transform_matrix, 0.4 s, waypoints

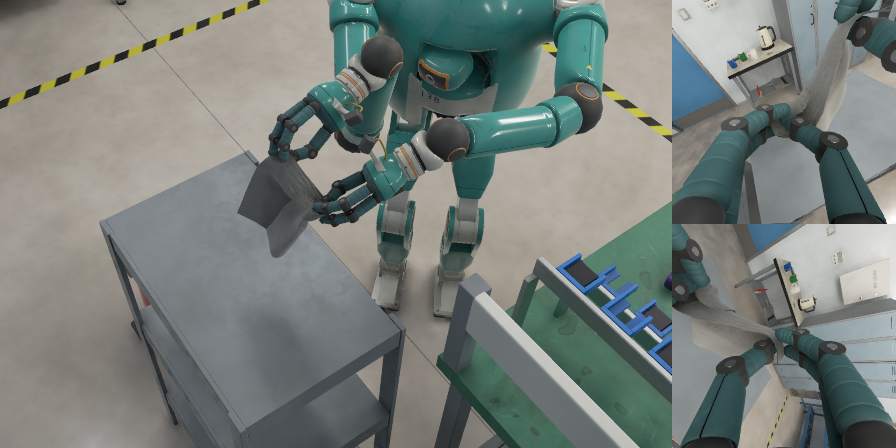R 619 -274 1213, 71 -60 -37, 6 -47 88, 0, tips 0 -11 149, 12 -1 144, -12 6 147. L 674 -194 1148, 45 -80 -39, -88 -35 -31, 0, tips 0 4 146, 12 -1 146, -12 -8 145. Camera 1505 -39 2152, -62 -10 -78, -17 99 1
right matrix: 0.702 0.065 0.709 0.619 0.648 -0.472 -0.598 -0.274 0.296 0.879 -0.373 1.213; gripper: 0.000; thumb: 0.000 -0.011 0.149; index: 0.012 -0.001 0.144; middle: -0.012 0.006 0.147
left matrix: -0.109 -0.884 0.454 0.674 -0.485 -0.351 -0.801 -0.194 0.868 -0.308 -0.391 1.148; gripper: 0.000; thumb: 0.000 0.004 0.146; index: 0.012 -0.001 0.146; middle: -0.012 -0.008 0.145

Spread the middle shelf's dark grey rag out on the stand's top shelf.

right matrix: 0.703 0.050 0.709 0.619 0.643 -0.470 -0.605 -0.275 0.303 0.881 -0.363 1.217; thumb: 0.000 0.011 0.138; index: 0.012 -0.005 0.142; middle: -0.012 -0.005 0.142
left thumb: 0.000 -0.014 0.136; index: 0.012 0.008 0.141; middle: -0.012 0.000 0.142
